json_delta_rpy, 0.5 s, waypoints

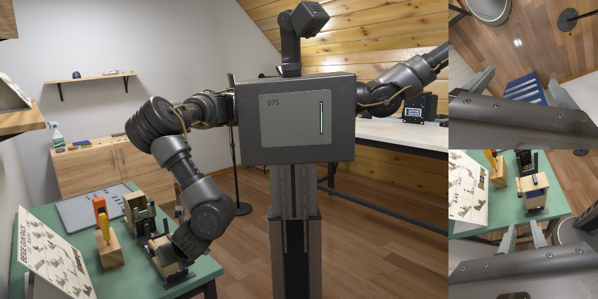R 386 -356 1034, -59 -48 -64, -64 77 0, 30. L 353 513 1281, 0 0 -100, 0 100 0, 110. Base. Camera 1091 -75 1527, -95 -15 -27, -13 99 -9

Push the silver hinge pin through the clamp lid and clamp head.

{"done": true}
